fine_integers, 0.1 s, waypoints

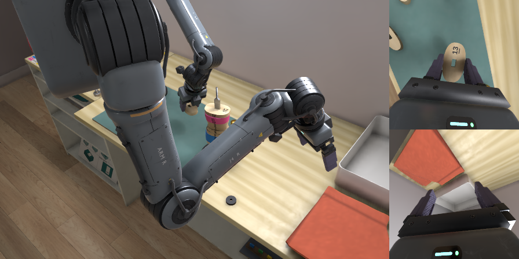R 469 -215 287, 34 0 -94, 0 100 0, 94. L 315 336 120, -1 45 -89, 100 2 0, 49. Base. Camera -22 -716 948, 24 72 -65, 93 -37 -7
46868,-21475,28701,31,27929,-22,9400,31483,33554,11952,-19357,-19799,-4582,4903,0,0,0

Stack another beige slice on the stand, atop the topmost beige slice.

46929,-21475,28643,32,27927,-29,9400,31922,31785,15292,-22545,-16801,-5396,3921,-5,-52,-6
